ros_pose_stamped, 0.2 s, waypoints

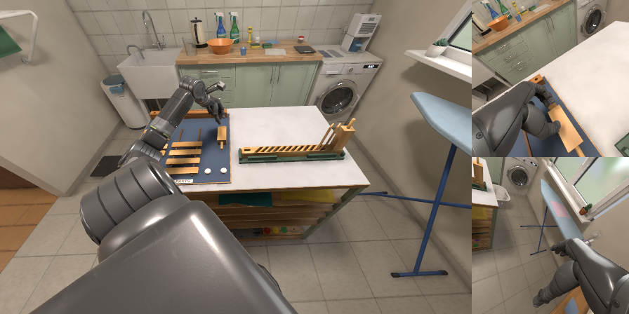R 316 -438 1194, 0 0 -100, 100 0 0, 96, tips 15 -12 123, 21 106 124, 4 106 125, -13 107 122, -28 104 102. L 423 590 960, 11 -28 -96, -76 -64 10, 38, tips 15 -20 124, 24 -73 125, 6 -74 125, -10 -40 66, -21 -39 59. Base. Head 48 48. Camera 52 59 1412, 43 50 -75, 74 -67 -1
right_pose: {position: {x: 0.3159, y: -0.4382, z: 1.1935}, orientation: {x: -0.707, y: -0.707, z: -0.001, w: 0.000}}
right_gripper: {position: 0.0960}
right_thumb: {thumb_x: 0.0150, thumb_y: -0.0120, thumb_z: 0.1231}
right_index: {index_x: 0.0211, index_y: 0.1056, index_z: 0.1242}
right_middle: {middle_x: 0.0040, middle_y: 0.1063, middle_z: 0.1253}
right_ring: {ring_x: -0.0125, ring_y: 0.1067, ring_z: 0.1216}
right_little: {little_x: -0.0281, little_y: 0.1044, little_z: 0.1022}
left_pose: {position: {x: 0.4231, y: 0.5902, z: 0.9595}, orientation: {x: 0.899, y: -0.412, z: 0.107, w: 0.104}}
left_gripper: {position: 0.0384}
left_thumb: {thumb_x: 0.0148, thumb_y: -0.0202, thumb_z: 0.1239}
left_index: {index_x: 0.0237, index_y: -0.0735, index_z: 0.1252}
left_middle: {middle_x: 0.0059, middle_y: -0.0738, middle_z: 0.1252}
left_ring: {ring_x: -0.0096, ring_y: -0.0400, ring_z: 0.0660}
left_little: {little_x: -0.0211, little_y: -0.0387, little_z: 0.0593}
base: {forward: 0.0000, left: 0.0000, turn_left: 0.000}
head: {pan: 0.836, tilt: 0.837}

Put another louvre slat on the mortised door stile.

right_pose: {position: {x: 0.3159, y: -0.4382, z: 1.1935}, orientation: {x: -0.707, y: -0.707, z: 0.000, w: 0.001}}
right_thumb: {thumb_x: 0.0149, thumb_y: -0.0120, thumb_z: 0.1231}
left_pose: {position: {x: 0.3744, y: 0.6163, z: 0.9449}, orientation: {x: 0.919, y: -0.386, z: 0.051, w: 0.059}}
left_thumb: {thumb_x: 0.0149, thumb_y: -0.0203, thumb_z: 0.1238}
left_index: {index_x: 0.0236, index_y: -0.0728, index_z: 0.1253}
left_ring: {ring_x: -0.0097, ring_y: -0.0399, ring_z: 0.0661}
left_little: {little_x: -0.0209, little_y: -0.0388, little_z: 0.0590}
head: {pan: 0.835, tilt: 0.837}
